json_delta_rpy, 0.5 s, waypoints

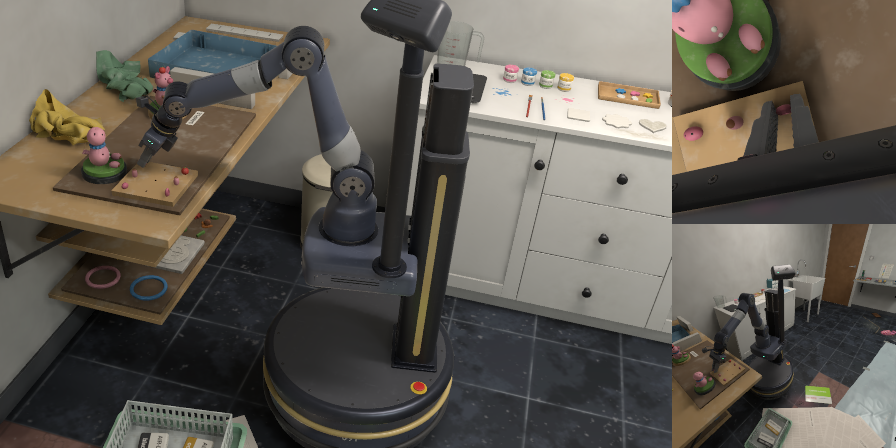R 611 24 46, 49 -7 -87, -14 -99 0, 17. Base. Camera -21 1722 1095, 6 -82 -57, -99 -10 5

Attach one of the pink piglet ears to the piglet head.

{"arm": {"position": {"x": 23.2, "y": -8.2, "z": 63.6}, "rotation": {"roll": 7.8, "pitch": 0.2, "yaw": 4.1}, "grip": 0.12}, "base": {"forward": -0.2, "left": -0.2, "turn_left": 0.0}}
